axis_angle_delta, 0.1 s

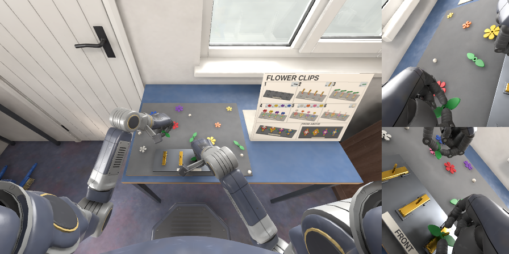R 351 -28 30, 0 0 -100, 93 36 0, 11, tips 18 28 107, 18 63 109, 7 44 68, -10 42 60, -21 40 55. L 450 112 58, 0 0 -100, -76 65 0, 1, tips 17 -34 106, 18 -57 108, 6 -43 68, -10 -41 60, -21 -40 54. Base. Head 0 56. Camera 103 1 628, 56 0 -83, 0 -100 0

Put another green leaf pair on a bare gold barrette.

right position: 0.1 -0.3 1.7; rotation: 0.03 -0.04 -1.00 1.0; gripper: 1.1; thumb: -0.1 0.1 -0.1; index: -0.1 0.2 -0.1; middle: -0.1 -0.1 0.5; ring: 0.0 0.0 0.2; little: 0.0 -0.1 0.2
left position: -0.7 0.0 0.2; rotation: -0.29 0.95 0.09 0.1; gripper: 0.0; thumb: 0.0 -0.3 -0.1; index: 0.0 0.3 -0.2; middle: 0.0 0.0 0.1; ring: 0.0 0.0 0.0; little: 0.0 0.0 0.0
head: 0.1 -0.1
